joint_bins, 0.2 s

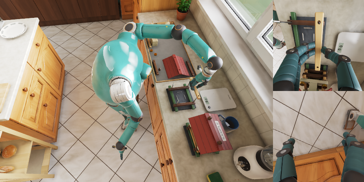R joints 33 0 142 66 164 53 -34, 2 -435 414, 1 0 -100, 0 100 0, 126, tips 0 -75 146, 12 74 147, -12 74 147. L joints 119 16 -83 54 -67 92 74, 493 -97 1046, -8 -1 -100, 97 21 -9, 12, tips 0 14 145, 12 -15 146, -12 -15 146. Torso joints 467. Base. Camera 149 -631 1866, -4 50 -86, 100 8 0

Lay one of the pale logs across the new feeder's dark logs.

128 128 128 128 128 128 128 255 128 128 128 128 128 128 128 128 128 127 128 128 130 128 127 129 0 128 128 128 128 128 128 128 128 128 128 128 128 128
